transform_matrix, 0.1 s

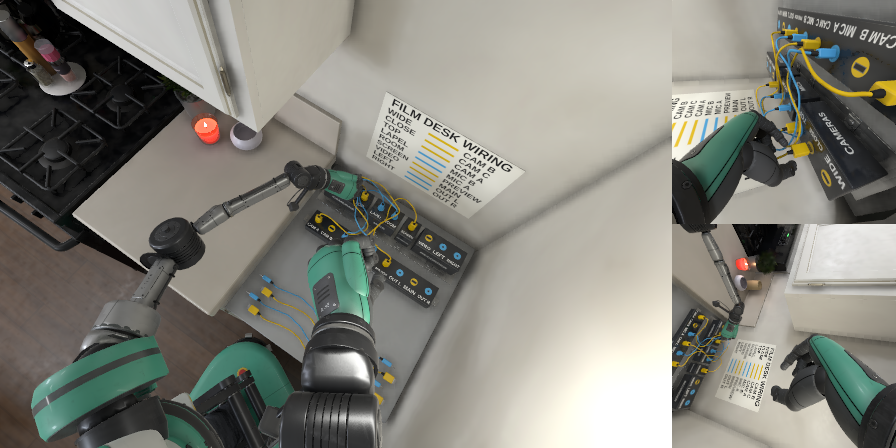R 473 119 597, 74 2 -67, -3 100 0, 16, tips 15 25 124, 15 68 125, 7 44 74, -10 40 66, -21 39 59. L 713 414 111, 67 31 -67, -42 91 0, 13, tips 15 -27 124, 15 -67 125, 6 -43 74, -10 -40 66, -21 -40 59. Base. Camera 351 68 1028, 25 26 -93, 85 -52 8
right matrix: -0.668 -0.029 0.743 0.473 -0.018 1.000 0.022 0.119 -0.743 0.001 -0.669 0.597; gripper: 0.016; thumb: 0.015 0.025 0.124; index: 0.015 0.068 0.125; middle: 0.007 0.044 0.074; ring: -0.010 0.040 0.066; little: -0.021 0.039 0.059
left matrix: -0.608 -0.421 0.673 0.713 -0.282 0.907 0.313 0.414 -0.742 0.000 -0.671 0.111; gripper: 0.013; thumb: 0.015 -0.027 0.124; index: 0.015 -0.067 0.125; middle: 0.006 -0.043 0.074; ring: -0.010 -0.040 0.066; little: -0.021 -0.040 0.059
base: 0.000 0.000 0.000

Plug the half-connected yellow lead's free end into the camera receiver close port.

right matrix: -0.669 -0.029 0.743 0.473 -0.018 1.000 0.022 0.119 -0.743 0.001 -0.669 0.597; index: 0.015 0.069 0.125; middle: 0.007 0.043 0.073; little: -0.022 0.039 0.059
left matrix: -0.607 -0.423 0.672 0.713 -0.285 0.906 0.313 0.413 -0.742 -0.002 -0.671 0.111; thumb: 0.015 -0.028 0.124; little: -0.022 -0.040 0.059
